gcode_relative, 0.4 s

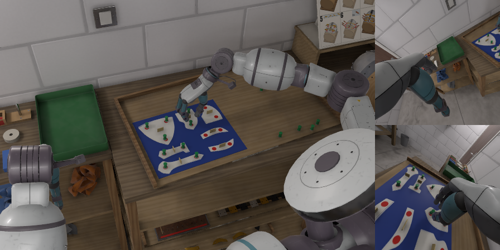R 836 -4 70, 1 3 -100, 14 99 3, 22, tips 21 37 153, 32 84 155, 9 76 154. L 561 563 310, 0 0 -100, -100 0 0, 119, tips 21 14 152, 30 -130 154, 6 -130 154. Base. Camera -179 544 1221, 61 -32 -72, -45 -89 1

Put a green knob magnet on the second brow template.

T1 G91 G1 X-0.2 Y0.6 Z1.2 A0.0 B0.0 C0.0 S22.0
